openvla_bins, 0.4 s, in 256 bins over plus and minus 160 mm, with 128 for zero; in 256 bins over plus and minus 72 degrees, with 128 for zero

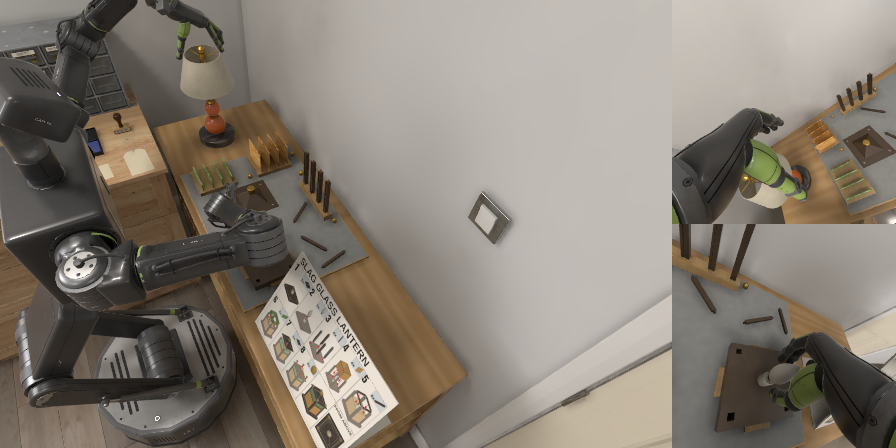R -212 70 1231, -7 64 77, 100 0 9, 41, tips 15 19 124, 24 75 125, 6 75 125, -10 41 66, -21 39 60. L -381 -485 1149, -8 62 78, -86 35 -36, 96, tips 15 12 123, 21 -106 124, 4 -106 125, -13 -107 122, -28 -104 102. Base. Camera 1130, 8 -62 -78

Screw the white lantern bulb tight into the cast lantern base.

127 128 128 133 75 64 109 128 128 128 128 128 128 128 128 128 128 128 128 128 128 128 128 128 128 128 128 128 255 128 128 128 128 128 128 128 128 128 128 128 128 128 128 128 128 128 128
